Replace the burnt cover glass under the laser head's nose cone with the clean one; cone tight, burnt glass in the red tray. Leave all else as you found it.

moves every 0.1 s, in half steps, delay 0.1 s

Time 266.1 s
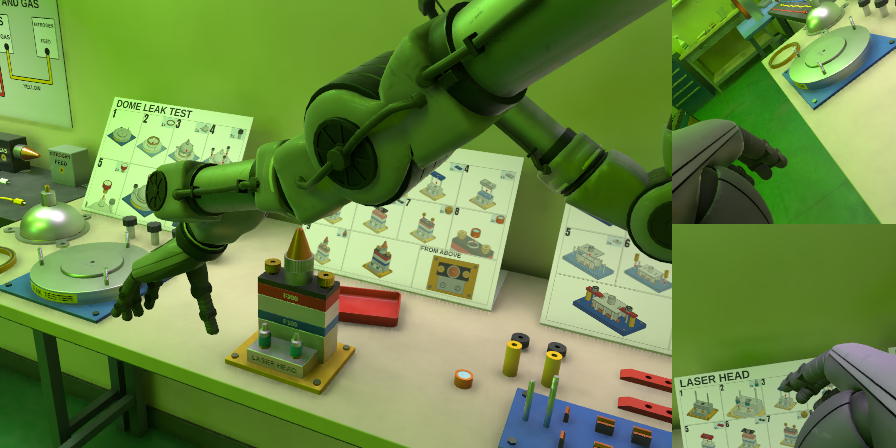C522 R534547490447573544567504574096t515488623i526605624m505606625r484606622l460602603e595559410 L448612435500600500591500458096t515512623i526395624m505394625r484394622l460398603e510527361

hold
R500494500 L500494500e500494500
R500482500e500482500 L500480500e500482500
R500464500e500466500 L500464500e502468498
R500450500e496456502 L500450500e510468496
R500444500e492454504 L500444500e516474494
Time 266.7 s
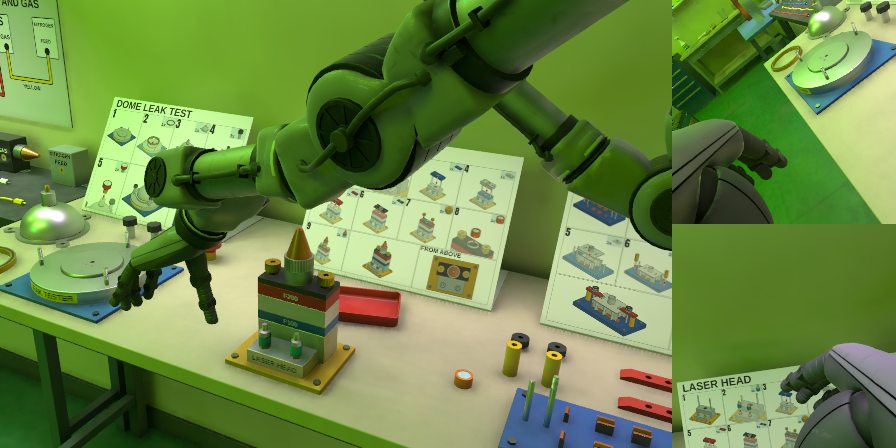C522 R534543490447573544567504574096t515488623i526605624m505606625r484606622l460602603e595555410 L448608435500600500591500458096t515512623i526395624m505394625r484394622l460398603e510523361

R500450500e496456502 L502450500e510468496
R500454500e498456500 L500454500e502458500
R500464500e504456498 L500464498e492448502
R500476500e510462496 L500476500e480442506
L500492500
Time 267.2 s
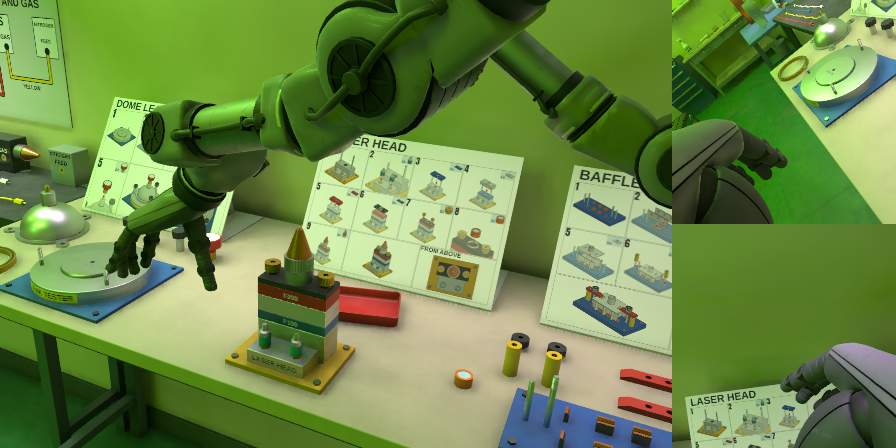C522 R534530490447573544567504574096t515488623i526605624m505606625r484606622l460602603e594543410 L448595435500600500591500458096t515512623i526395624m505394625r484394622l460398603e512514360

hold
hold
hold
hold
B503503500
B511511500
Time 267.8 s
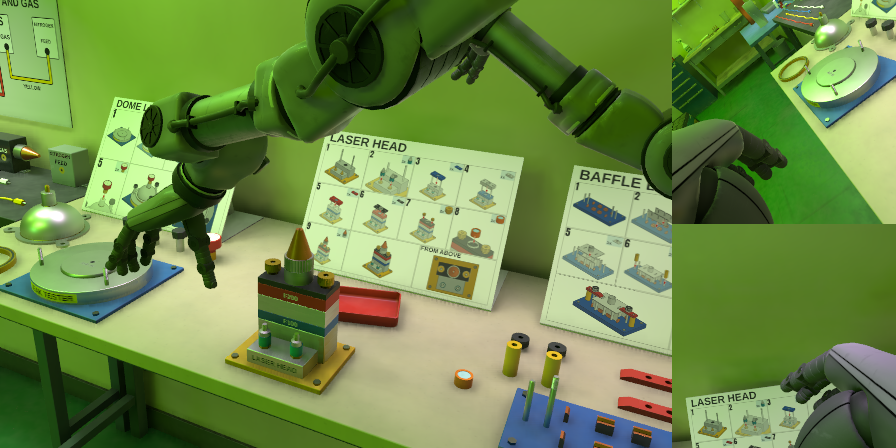C522 R534530490447573544567504574096t515488623i526605624m505606625r484606622l460602603e595541410 L448595435500600500591500458096t515512623i526395624m505394625r484394622l460398603e509509361

B523523500
B533533500
B539538500
B540539500
B536535500
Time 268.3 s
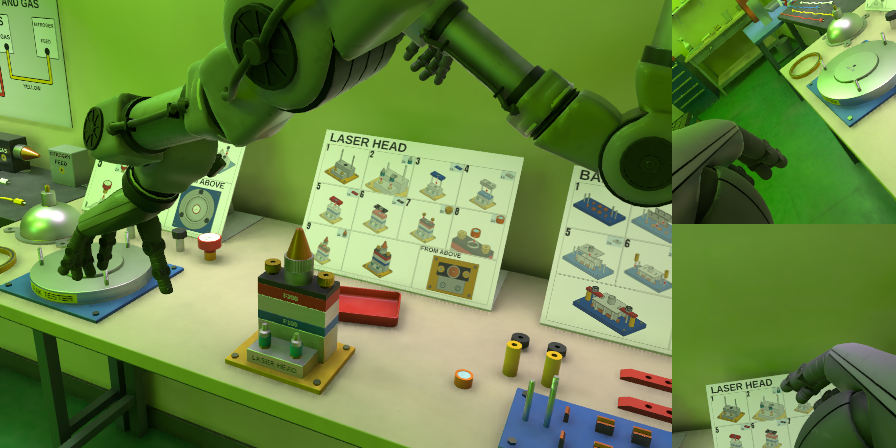C522 R521530485447573543567504574096t515488623i526605624m505606625r484606622l460602603e579541404 L435595430500600500591500458096t515512623i526395624m505394625r484394622l460398603e493509355

B527528500
B514515500
hold
hold
hold
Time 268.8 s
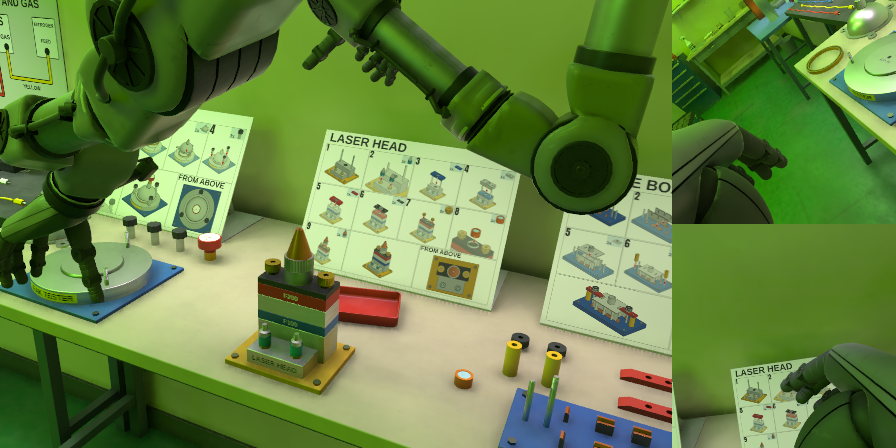C522 R502530478447573544567504574096t515488623i526605624m505606625r484606622l460602603e563541398 L416595423500600500591500458096t515512623i526395624m505394625r484394622l460398603e477509349

hold
hold
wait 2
Rr501492501l500499501
Rr503462496l504480506
Rr505438470l511449497
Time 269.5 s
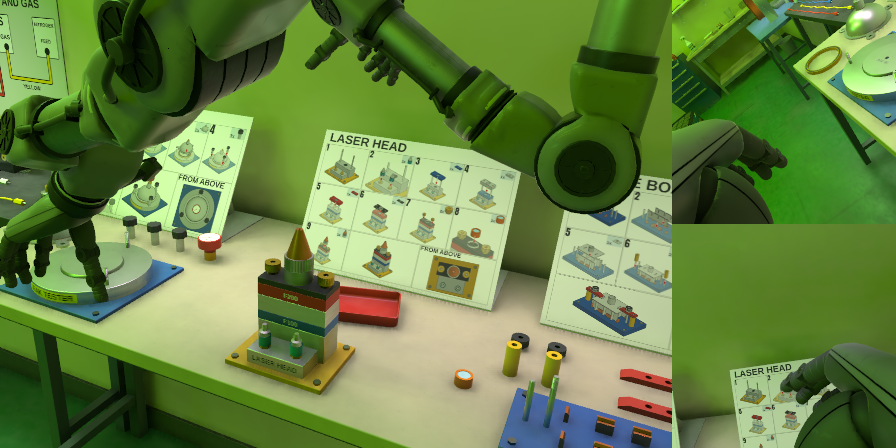C522 R502530478447573544567504574096t515488623i526605624m505606625r485600623l461600604e564541398 L417595423500600500591500458096t515512623i526395624m505394625r484394622l460398603e478509350

Rr504449450l512440470
Rr501477457l507462452
Rr500496478l502488465
Rr500499493l500500486
Rr500500495l500500496
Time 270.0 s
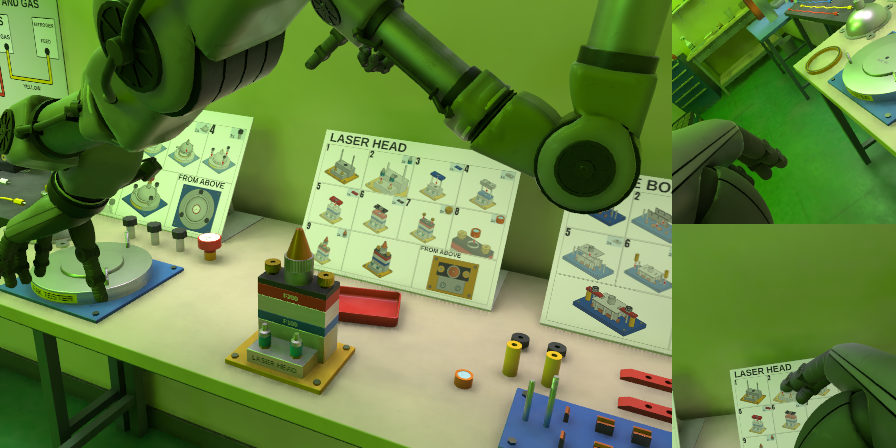C522 R502530478447573544567504574096t515488623i526605624m505606625r489540572l473537565e564541398 L417595423500600500591500458096t515512623i526395624m505394625r484394622l460398603e478509350

R502508496500494496500t500503501i500497501m500497500r500501496l500501497
R504522486500486490500t500507501i499493501m500493500
R506540476502472480500t500509501i499491501m500490500r500500499
R508556466506456468500i500496500m500495500
R510564462512444460500t500504500i500496500m500495500
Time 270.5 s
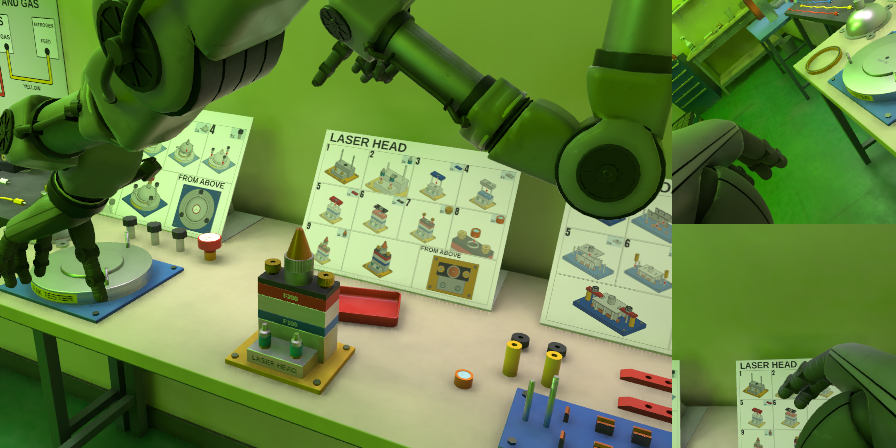C522 R503534475448576539559499581089t515495624i525598626m505599625r489540566l473537560e568541394 L417595423500600500591500458096t515512623i526395624m505394625r484394622l460398603e478509350

R510566458518438460500t500508501m500496500r500500499l500500499
R508568456524436462500t500502500i500500499m500499500r500500501
R510572454528436464500t500502500i500500499m500499500r500500501
R512578450528444472500t500497500
R514582448522458482500t500498500l500500501
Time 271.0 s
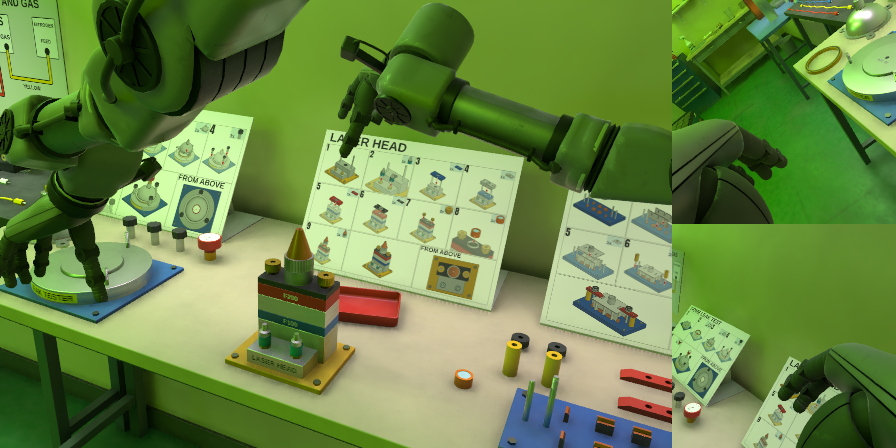C522 R506554463462588529499468595078t515501625i525595625m505594625r489540567l473537559e588537380 L417595423500600500591500458096t515512623i526395624m505394625r484394622l460398603e478509350

R514586446514474490500i500500501r500500499
R512582448506488498500
R510574454
R508556466
R506534480
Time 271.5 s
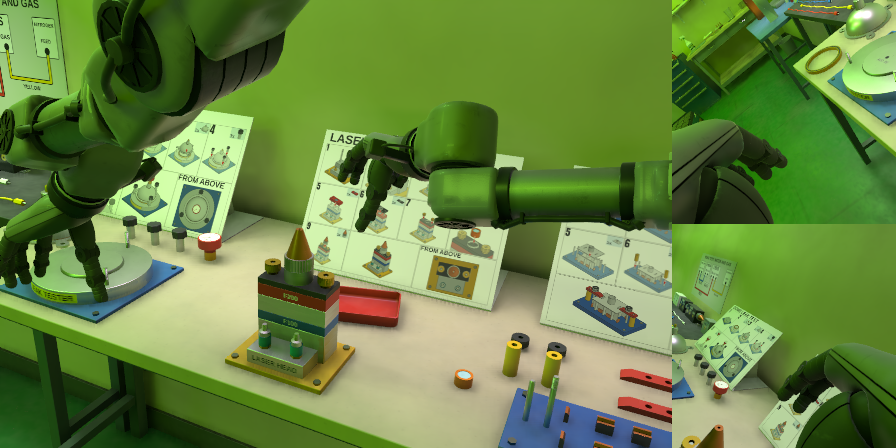C522 R509572451463588531482461590080t515499625i525595626m505594625r489540566l473537560e600531372 L417595423500600500591500458096t515512623i526395624m505394625r484394622l460398603e478509350

R502516490
hold
hold
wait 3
R502500502
hold
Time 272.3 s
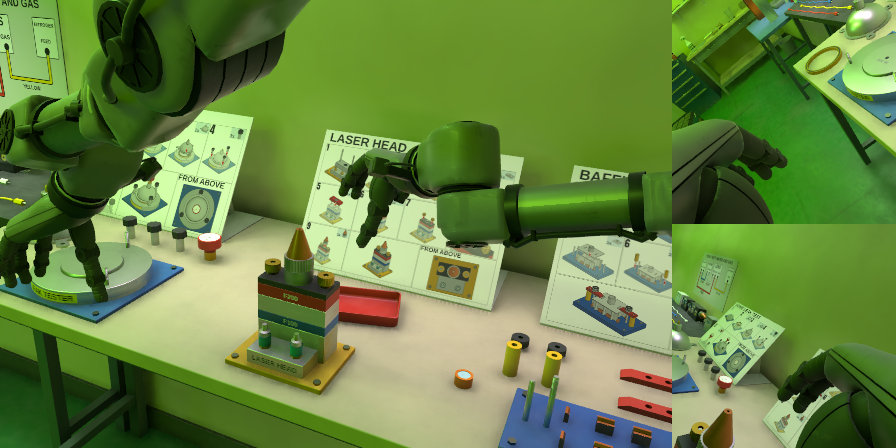C522 R510577448462587530482461590080t515499625i525595626m505594625r489540566l473537560e601530371 L417595423500600500591500458096t515512623i526395624m505394625r484394622l460398603e478509350

hold
hold
R502500518498508496500t500501500m500498500
R500500540494520492500t500504500i500496500m500495500
R482500562486546486500t500507500i499493500m500495500
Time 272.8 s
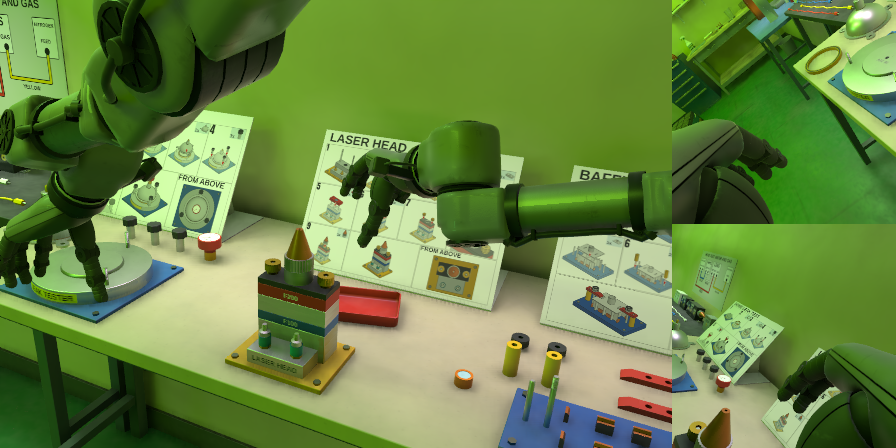C522 R510577450464588531483462591079t515499625i525595626m505593625r489540566l473537560e600530372 L417595423500600500591500458096t515512623i526395624m505394625r484394622l460398603e478509350

R462506568476572480500t500505500i499491500m500495500
R440510560464588480500t500503500i500497500m500495500
R432514548460594484500t500503500i500497500m500496500
R428520532460592488500t500503500
R426526520462586494500i500500499m500498500
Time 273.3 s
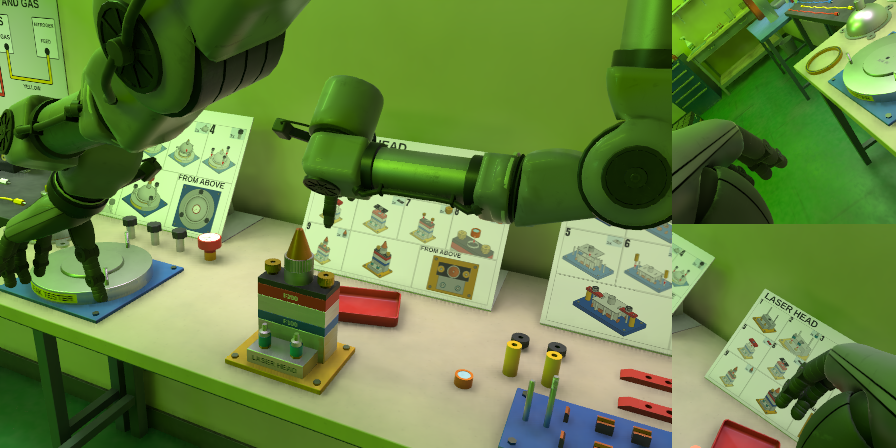C522 R501580465492597521537483591064t515506625i524586626m505585625r489540566l473537560e564540387 L417595423500600500591500458096t515512623i526395624m505394625r484394622l460398603e478509349

R444530504470566498500t500511499i500495499m500493499r500500498l500500498
R462528494480544500500t500501500i500499500m500499500r500500501l500500499
R484520490490522500500m500502500r500500501
Rl500500501
hold
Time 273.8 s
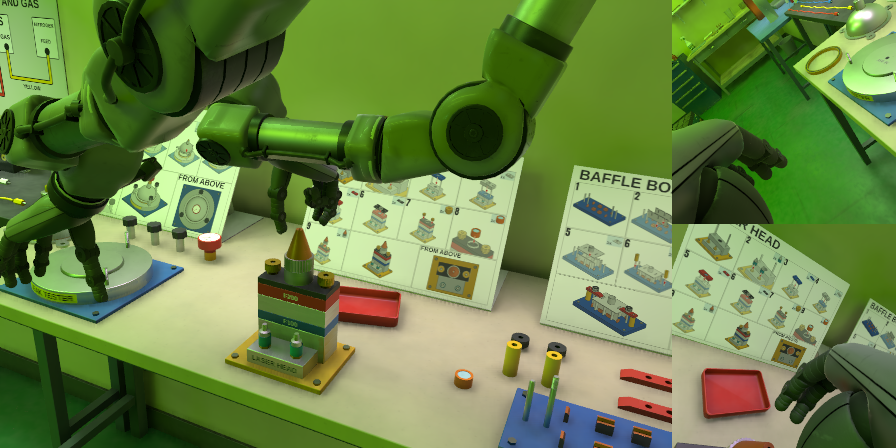C522 R489587465500600501577500564057t515511625i524584625m505583625r489540566l473537559e538535404 L417595423500600500591500458096t515512623i526395624m505394625r484394622l460398603e478509350

hold
R498510500498508498500t500501500i500499500m500499500
R498522500498518498500t500504500i500498500m500498500r500500499
R498536502500530500500t500501500i500499500m500499500r500501500
R498548500500540500500r500500501
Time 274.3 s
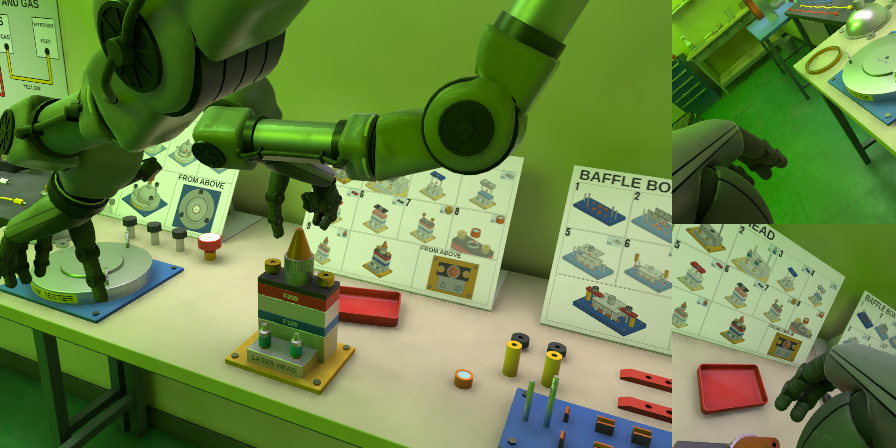C522 R489588465500600500580500560059t515510625i524584626m505584625r489540566l473538560e536534405 L417595423500600500591500458096t515512623i526395624m505394625r484394622l460398603e478509350

R498550500500544500500r500500501
R498542500500540500500t500501500i500498500m500498500
R500534500500530500500t500505500i500495500m500495500
R498524500500520502500t500508500i499492500m500492500
R498512500500512502500t500510500i499490500m500490500
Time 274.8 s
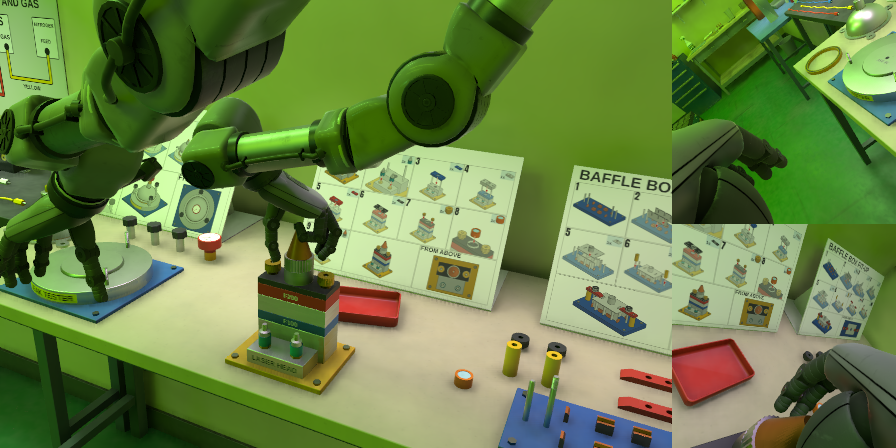C522 R489601465501600500596500528053t515512625i524581626m505581625r489540567l473538560e527529413 L417595423500600500591500458096t515512623i526395624m505394625r484394622l460398603e478509350

R500504500t500504500i500495500m500495500
Rt500504500i500500499m500501500
R498500500500496500500t501512497i499493498m500495498r500500498l500500499
R498500500500488500500t502525493i499486497m500488496r500500497l500500497
R500500500500476500500t503534489i498480496m500482494r500500497
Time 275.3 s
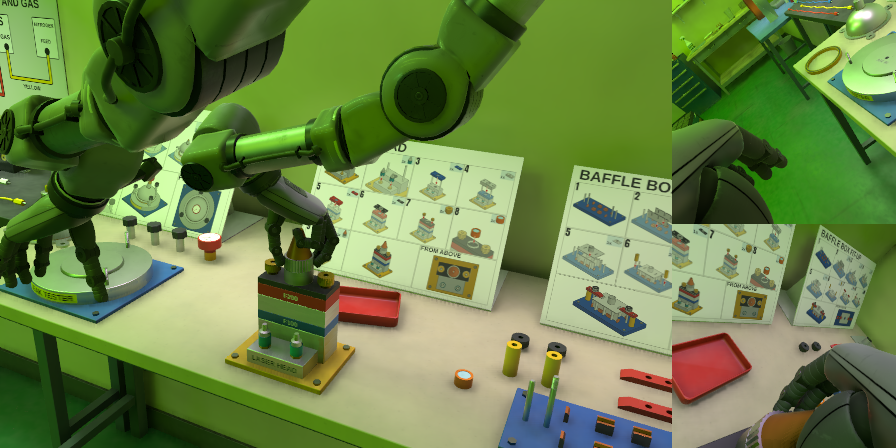C522 R488602465500600500597500524040t515520625i523575625m505575625r489540566l473538559e526529414 L417595423500600500591500458096t515512623i526395624m505394625r484394622l460398603e478509350

R500500500500460500500r500500497l500500497
R500500500500448500500i498480495r500500497l500500498
R500500500500446500500t504530490i499482496m500485495r500500497l500500498
R500500500500452500500t503527492i499484497m500486496r500500497l500500498
R500500500500472500500t503524493i499485497m500488496r500501497l500501498
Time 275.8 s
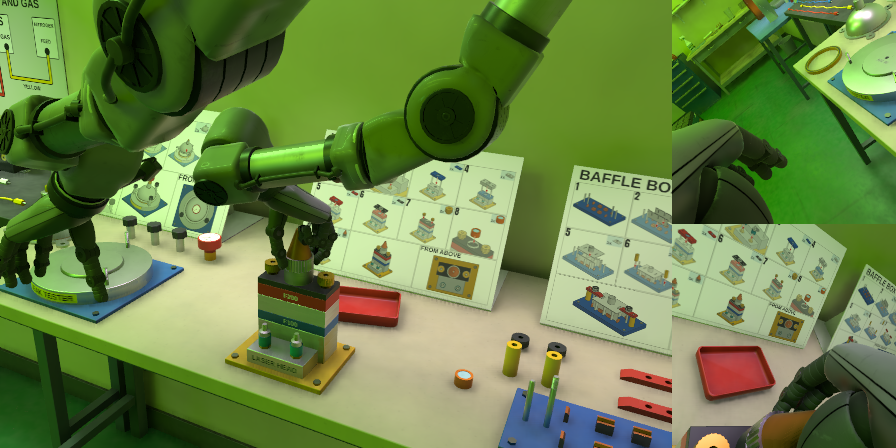C522 R489602465500600499583500556037t514521624i523574625m505573625r489540561l473538555e533533408 L417595423500600500591500458096t515512623i526395624m505394625r484394622l460398603e478509350

Rt503522494i499486497m500489497r500501497l500501498
Rt502520495i499488497m500490497l500501498
Rt502519496i499489498m500491498r500501498
Rt502518496l500501499
R498500500500498500500r500501499
R498500500500490500500t502519496l500501499
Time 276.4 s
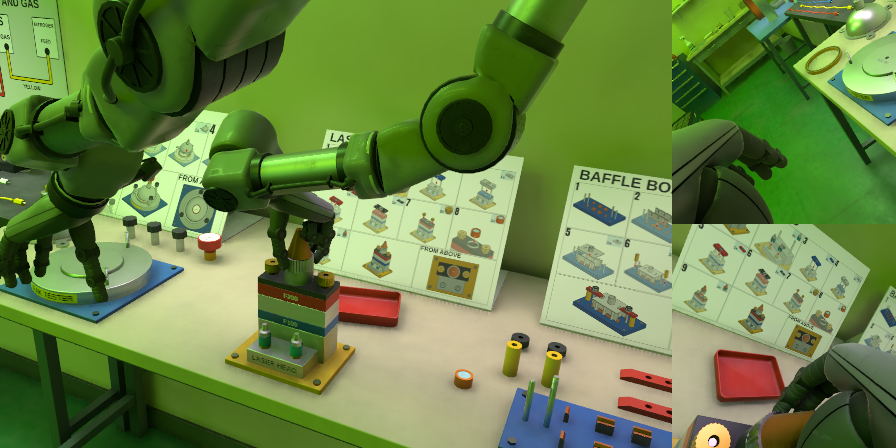C522 R489602465500600500575500566038t515520624i523574625m505573625r488542556l473539552e536535406 L417595423500600500591500458096t515512623i526395624m505394625r484394622l460398603e478509350

R498500500500476500500t502520495i499488498
R498500500500452502500
R498500500500424502500
R500500500500404502500t503521495m500490496
R500500500500394500500
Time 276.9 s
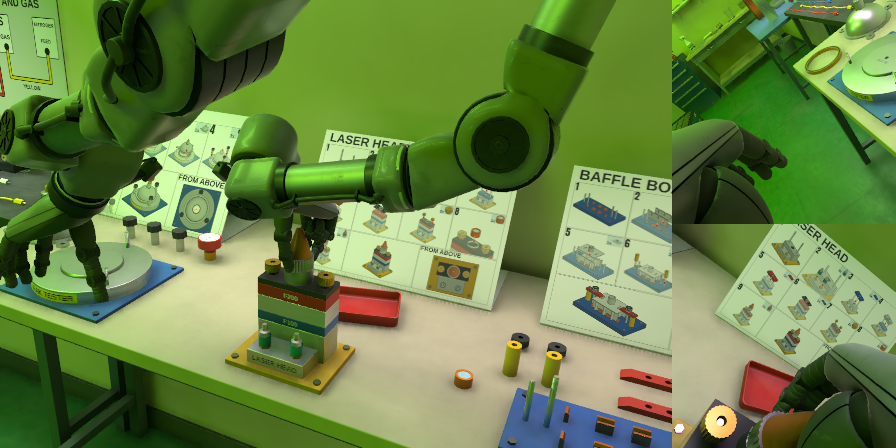C522 R489602465500600499550500587038t514520624i523574626m505573625r488543556l472540551e544538401 L417595423500600500591500458096t515512623i526395624m505394625r484394622l460398603e478509350

R500500500500392502500
R498500500500394502500
R498500500500392502500t503522494i499487497m500489497
R498500500500392502500t503523494
R500500500500390502500
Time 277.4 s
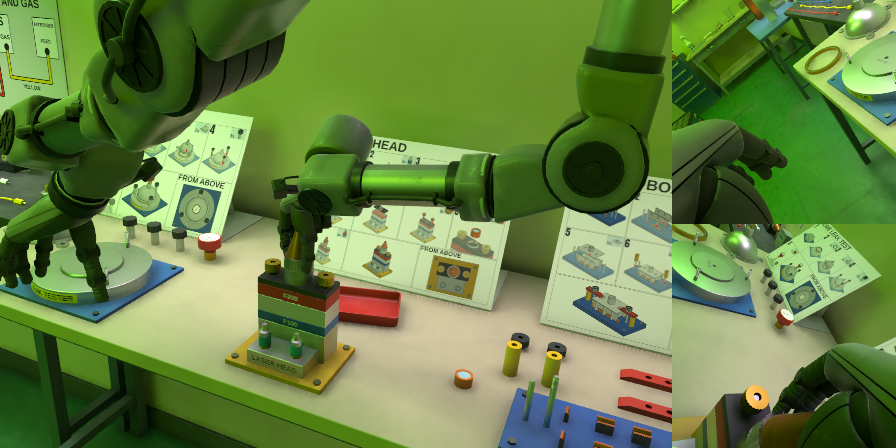C522 R489602465501600500458501591038t514520624i523573625m505573625r488543556l472540551e566541399 L417595423500600500591500458096t515512623i526395624m505394625r484394622l460398603e478509350

R500498500500390500500t504524494
R498500500500392500500
R498500500498390500500
R498498498498392500500
R498498498498390500500
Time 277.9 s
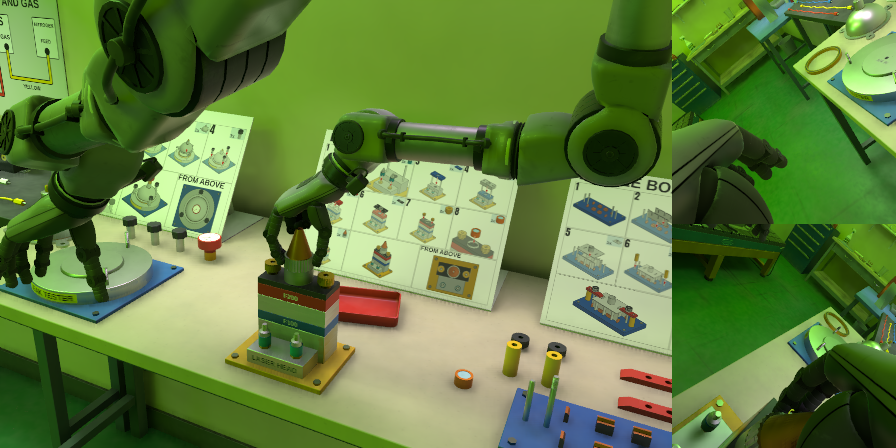C522 R489602465501600501400501507038t516520624i523573625m505572625r488543556l472540551e577539417 L417595423500600500591500458096t515512623i526395624m505394625r484394622l460398603e478509350

R500500498498390500500
R500498500496388500500t502523495i499489498m500491498
R500498500496388498500
R498500500498388498500
R498500498498390498500t501521495m500492497
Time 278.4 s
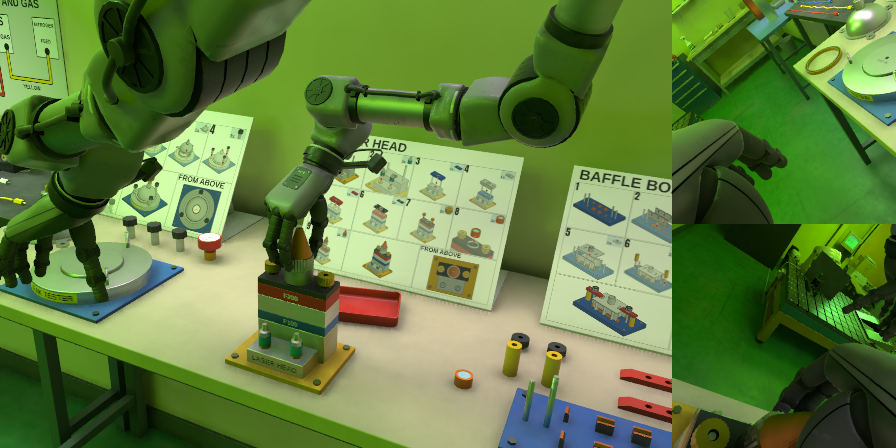C522 R489602465499600501439500420038t516520624i523573625m505572625r488543556l472540551e563533435 L417595423500600500591500458096t515512623i526395624m505394625r484394622l460398603e478509349

R500500498500392498500
R500498498500396496500t499520496i499489498
R500498498500404496500
R500498498500426496500t500510498i500494499m500496499
R500498498500456496500t501500500i500499500m500499500
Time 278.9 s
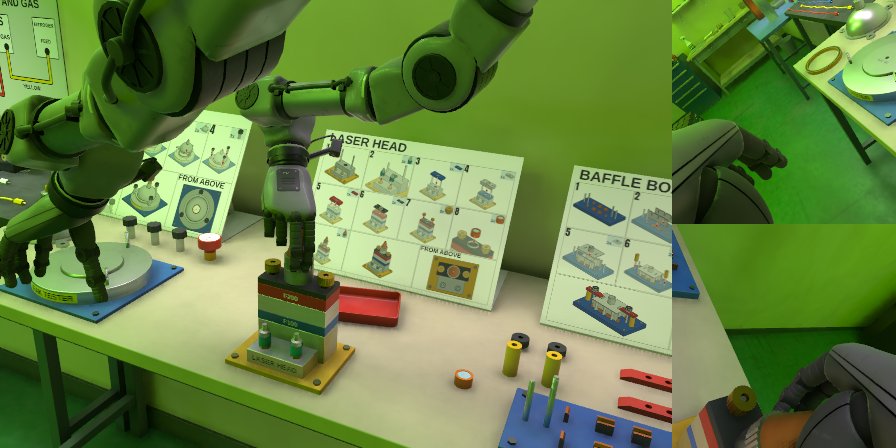C522 R489602465498600500524500403038t516520624i523574625m505572625r488543556l472540551e534525437 L417595423500600500591500458096t515512623i526395624m505394625r484394622l460398603e478509350

R500498498500490496500t501499500i500501500m500501500
R500498500500518496500
R502500500500548498500t499500500i500501500m500501500
R502500500500576498500t500499500i500501500m500501500
R504502500500596498500t500496500i500505500m500505500
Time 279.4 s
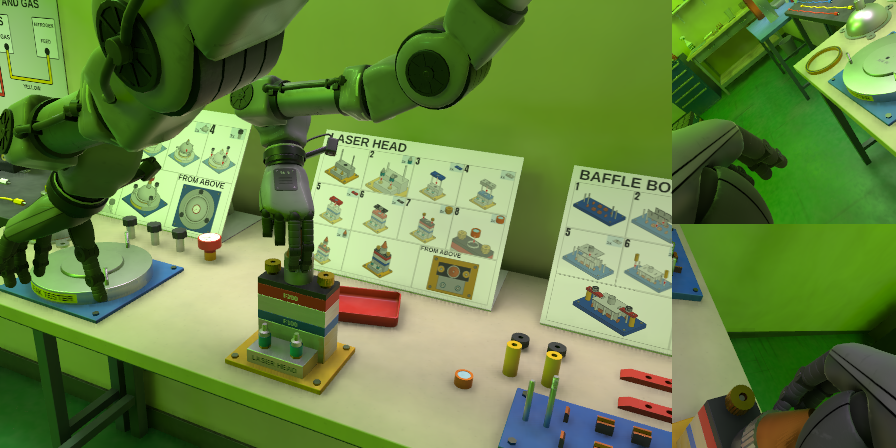C522 R488602465499600500512500401042t516517625i523576626m505574625r488543556l472540551e532524437 L417594423500600500591500458096t515512623i526395624m505394625r484394622l460398603e478509349

R504500500500606500500t500492500i501507500m500508500r500498505l500499504
R504500500498612500500t499494500r500499505
R502500498498614502500t499497500i500502500r500499505l500499505
R500500498500612502500t499500500r500499505l500499504
R502502498500612502500r500499505l500499504
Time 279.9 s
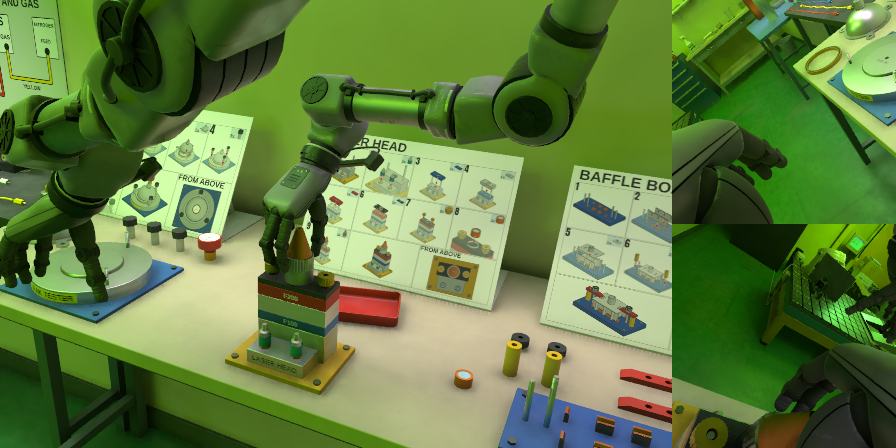C522 R488602465501600501433501426056t516511625i524583626m505582625r488541561l473539555e561533436 L417595423500600500591500458096t515512623i526395624m505394625r484394622l460398603e478509350

R502502500500612502500
R502502500500612502500
R500500498500614502500l500500501
R500500498502614500500
R500500498502612500500
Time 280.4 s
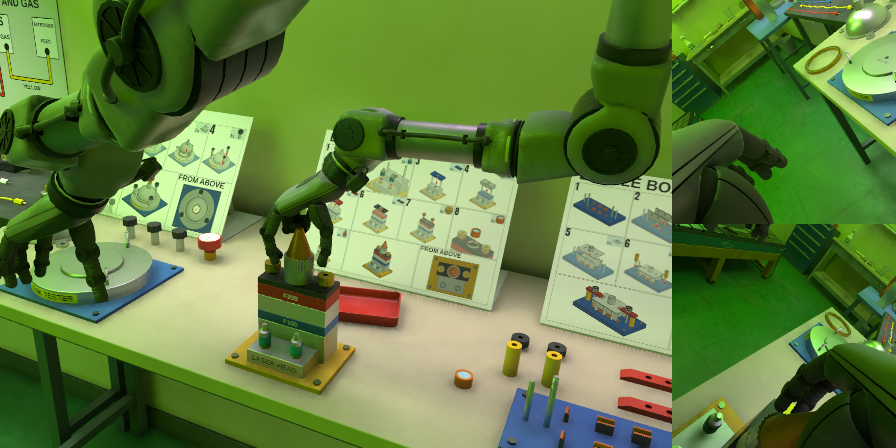C522 R489602465500600499403500526056t515511625i524582626m505582625r489540566l473538559e577539418 L417595423500600500591500458096t515512623i526395624m505394625r484394622l460398603e478509350

R498502498502612500500
R500502500502614498500
R498500500502614498500
R498498500504614498500
R498500500504612496500
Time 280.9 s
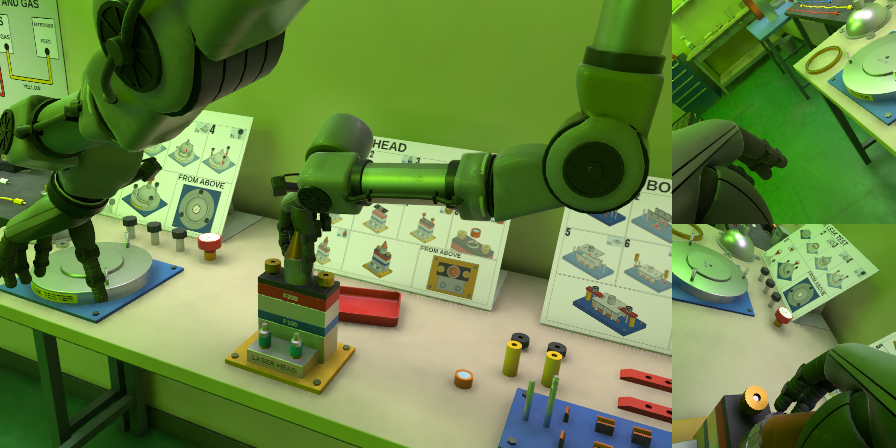C522 R489602465499600498469501595056t515511625i524582626m505582625r489540566l473538560e566541399 L417595423500600500591500458096t515512623i526395624m505394625r484394622l460398603e478509350

R498500500502614496500
R498498500502612498500
R500498500502612498500
R500498500500614496500
R500496502500608496500
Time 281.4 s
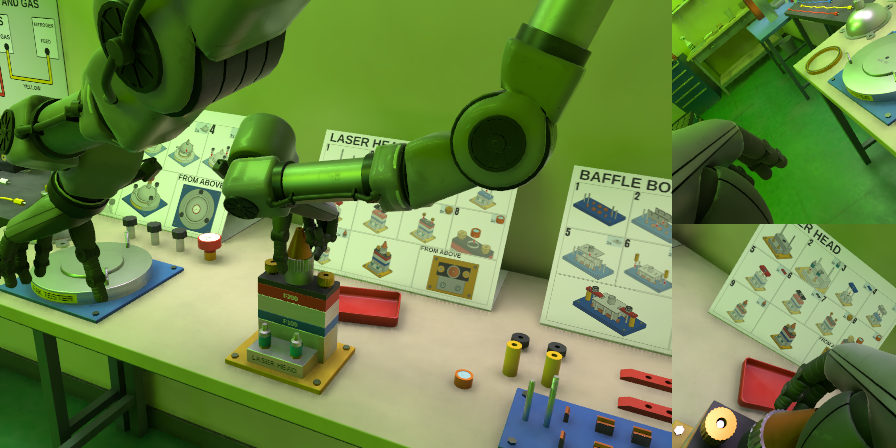C522 R488602465498600500563501577056t515511625i524582626m505582625r489540566l473538560e543537401 L417595423500600500591500458096t515512623i526395624m505394625r484394622l460398603e478509350

R500496502500596496500
R502498498498572496500t500503500i500497500m500497500
R502496500498542498500t500507500i499493500m500493500
R502498500500518498500t500510500i499491500m500490500
R502500498500506498500t500509500i500495500m500495500
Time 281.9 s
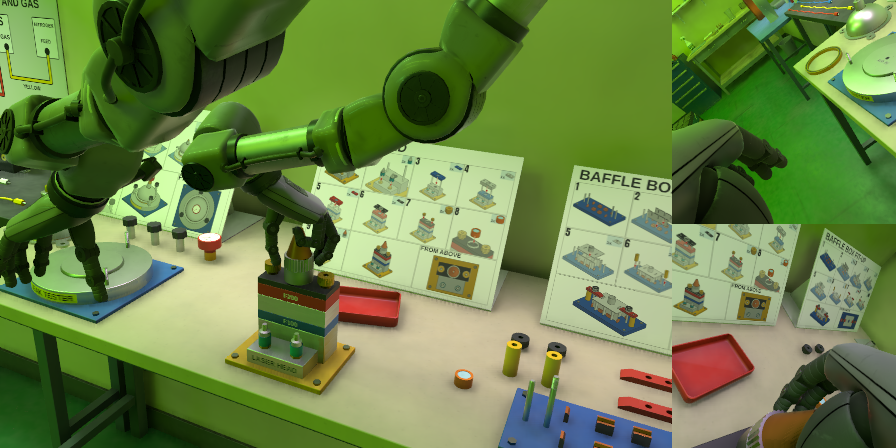C522 R488602465499600500597501524046t515515625i523577626m505577625r489540566l473538560e527529413 L417594423500600500591500458096t515512623i526395624m505394625r484394622l460398603e478509350

Rt500504500i500499500m500495500
Rt500506499i500495499m500497499
Rt501519496i499488498m500490497r500500498l500500498
Rt502531490i499482495m500485494r500500497
Ri499483496r500500497l500500497
Rt503529491i499482496m500485495r500500497
R498498500t503527492i499483496r500500497l500500498
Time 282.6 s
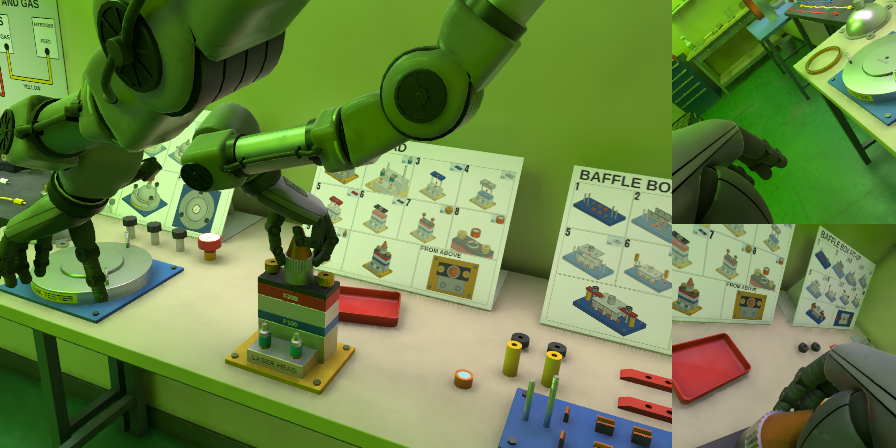C522 R489602465500600500597500523037t515521624i523574625m505573625r489540563l473538558e526529414 L417595423500600500591500458096t515512623i526395624m505394625r484394622l460398603e478509350

Rt503526493i499484497m500487496r500500497l500500498
Rt503523494i499486497m500488497r500501497l500500498
Rt502521495i499487498m500489497r500501497l500501498
R498500500500496500500t502518496i499488498m500490497l500501498
R498500500500484500500t502516497r500501498l500501498
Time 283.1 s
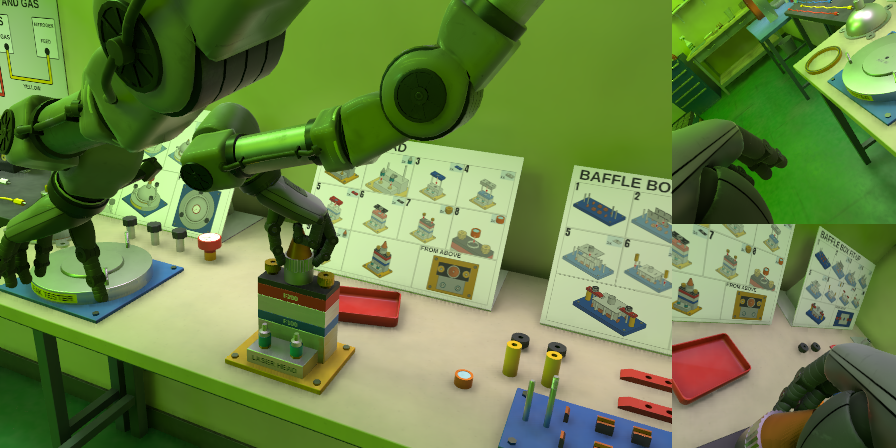C522 R489602465500600500597500523038t515521624i523574626m505573625r488541558l473538554e526529414 L417595423500600500591500458096t515512623i526395624m505394625r484394622l460398603e478509350

R498500500500466500500t502515497i499489498m500491498l500501498
R498500500500438502500r500501499
R498500500500412502500r500501499l500501499
R498500498500398502500
R498500498500390500500
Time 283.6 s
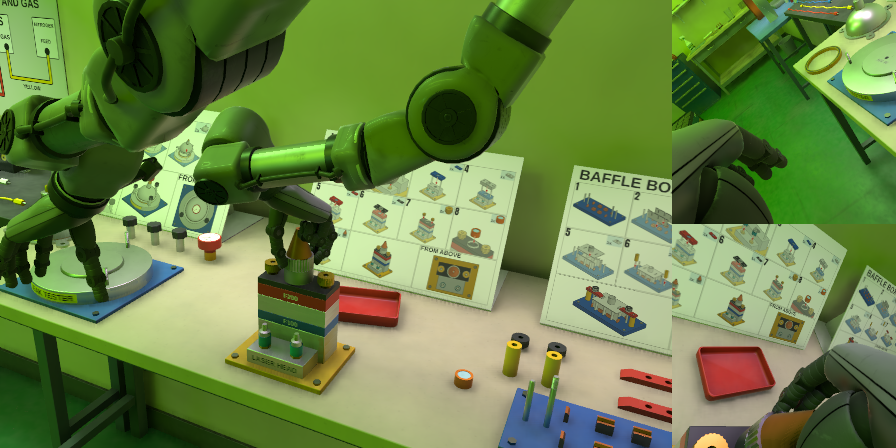C522 R489602465500600499580500560038t515520624i523574626m505573625r488542556l472540551e534534407 L417595423500600500591500458096t515512623i526395624m505394625r484394622l460398603e478509350

R496500498500388502500
R496500498500388502500
R498500498500386502500
R498500498500386502500
R498500498500388504500
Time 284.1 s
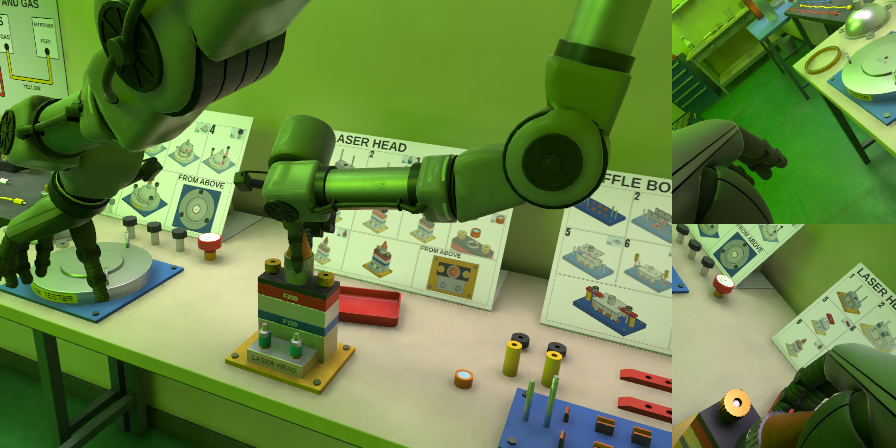C522 R489602465502600499493501600038t515520624i523574626m505573626r488543555l472540551e558540397 L417595423500600500591500458096t515512623i526395624m505394625r484394622l460398603e478509350

R498500498500388504500
R498500498500388502500
R498500498500388500500
R498500498498386500500
R498500498498386500500
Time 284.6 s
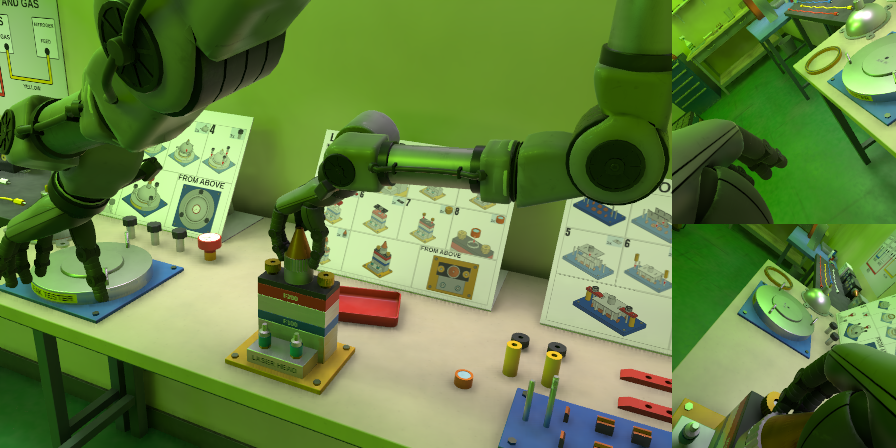C522 R489602465501600501413500549038t515519625i523573626m505572625r488543555l472540551e575540408 L417595423500600500591500458096t515512623i526395624m505394625r484394622l460398603e478509349

R498500498496388500500
R498500496496386500500
R500500498496388500500
R500500498498386500500i499492499m500494498
R500498498498386500500
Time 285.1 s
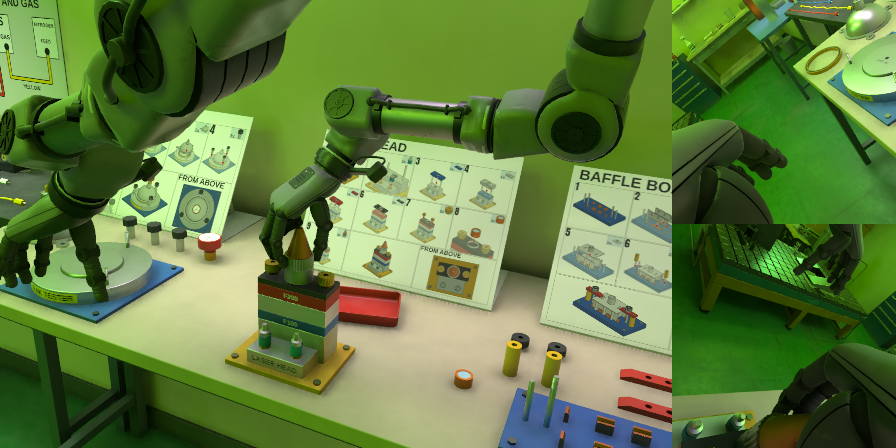C522 R488602465500600502408501462038t515518625i523572626m505571625r488543555l472540551e571535431 L417595423500600500591500458096t515512623i526395624m505394625r484394622l460398603e478509349

R500500498498388498500
R500500500498386498500
R500498498500390496500i499492498
R500498498500396496500t500516497m500494498
R500498498500414496500t500512498i499493499m500496499
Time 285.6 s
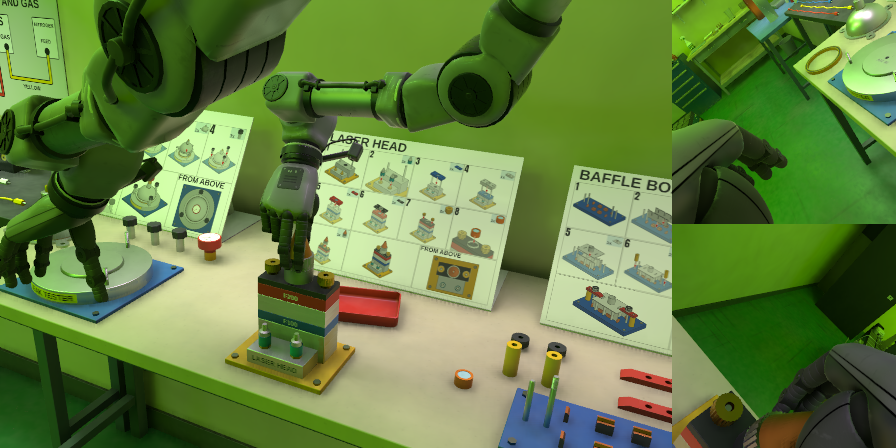C522 R488602465498600501493500400038t517519625i523573626m505571625r488543555l472540551e542528437 L417595423500600500591500458096t515512623i526395624m505394625r484394622l460398603e478509350

R498498498500444496500t500504500i500498500m500498500
R498498498500474496500t500499500i500500501m500499500
R500500500502506498500i500501500m500501500
R502500500502532498500t500499500
R504500500500562498500t500499500m500501500
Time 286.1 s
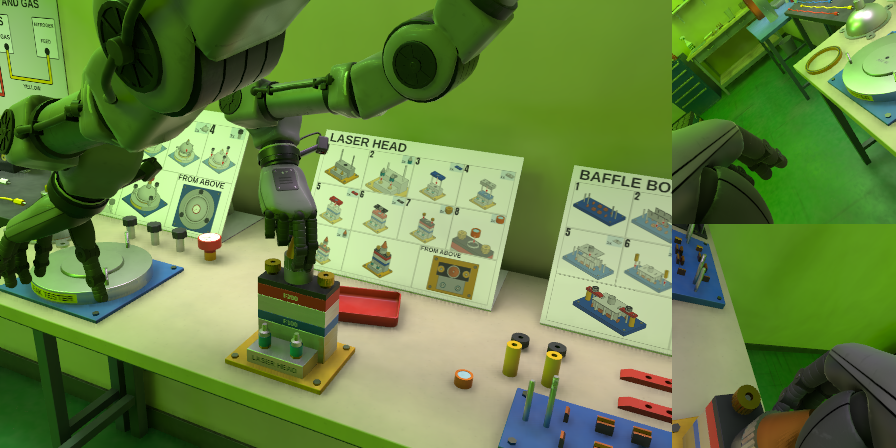C522 R488602465499600499534500406041t517518625i523575627m505572626r488543555l472540551e529522436 L417595423500600500591500458096t515512623i526395624m505394625r484394622l460398603e478509350

R502500500500586498500t500497500i500502500m500503500
R504502500500604500500t500494500i501507500m500507500r500499503l500499502
R502502500498610500500t499493499i501509499m500509499r500499505l501498505
R502500500498612502500t499497499i501505499r500499505l501498506
R502500498498614502500m500503500r500499506l500499505
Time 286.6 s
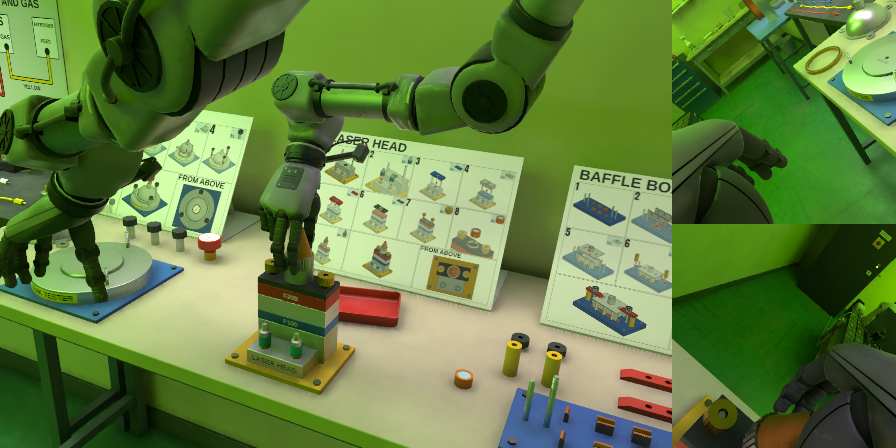C522 R488602465500600501459501409054t516512625i524582626m505580625r488542558l473539553e552531437 L417595423500600500591500458096t515512623i526395624m505394625r484394622l460398603e478509350

R504502496498612502500t499501500i500499500r500499505
R502502498500614502500r500499504l500500502
R500500500500614502500
R500500498500614502500
R500500500502612500500
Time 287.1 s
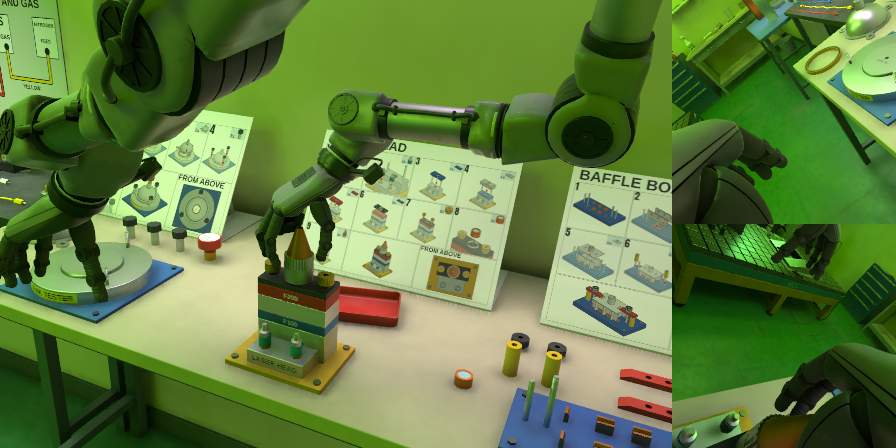C522 R488602465501600500401501487056t515511624i524582625m505583625r489540565l473538559e576537425 L417595423500600500591500458096t515512623i526395624m505394625r484394622l460398603e478509350

R500502500502612500500
R500502498502614500500
R500502498502612498500
R498500498504614498500
R496500500504612498500
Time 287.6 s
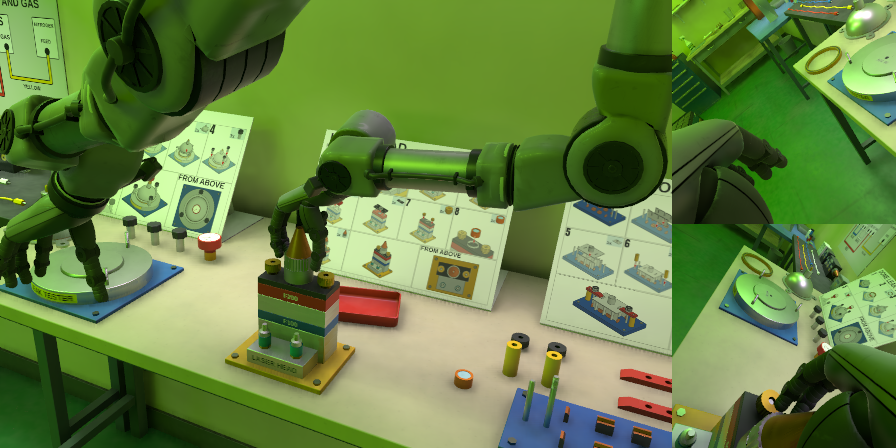C522 R489602465500600498428501569056t515511624i524582625m505583625r489540566l473538559e571541402 L417595423500600500591500458096t515512623i526395624m505394625r484394622l460398603e478509350

R498500500502614498500
R498500500502616498500
R500500500502614496500
R500498500502614496500
R498498500500614496500
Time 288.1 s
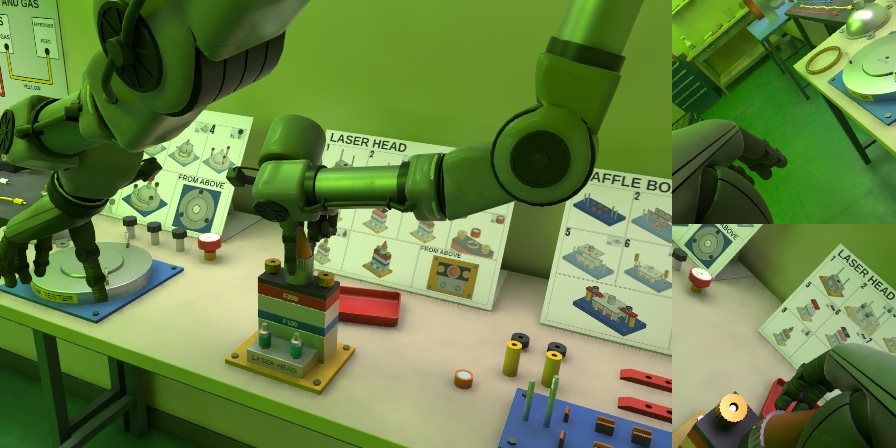C522 R488602465499600499528501596056t515511624i524582625m505583625r489540566l473538559e551539398 L417595423500600500591500458096t515512623i526395624m505394625r484394622l460398603e478509350

R498498500500614496500
R500496502500602496500
R502496500500588496500t500502500i500498500m500498500
R502498500500556498500t500505500i499495500m500495500
R502498500500528498500t500509500i499492500m500492500
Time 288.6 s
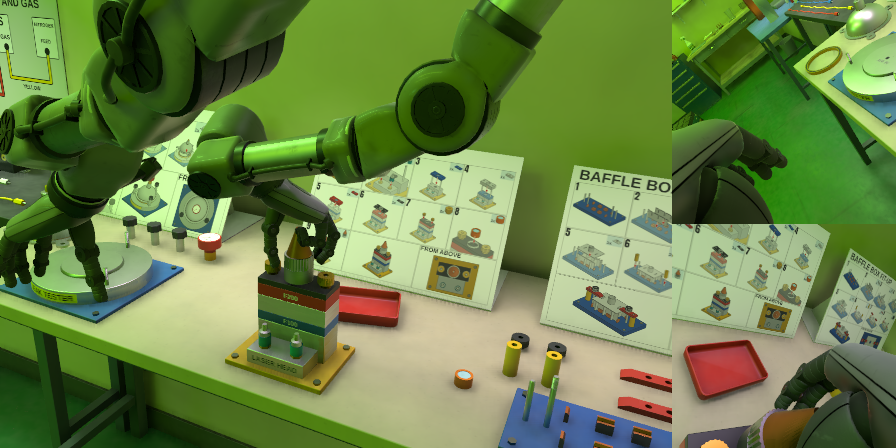C522 R488602465499600500593501536055t515512624i524582625m505582625r489540566l473538559e529531411 L417594423500600500591500458096t515512623i526395624m505394625r484394622l460398603e478509350

Rt500510500
Rt500504500i500495500m500495500
Rt500498500i500499500m500499500
Rt501511498i499493499m500494498r500500499l500500499
R498500500500498500500t502526493i499487497m500488496r500500497l500500497
R498500500500484500500t503534489i499482496m500483494
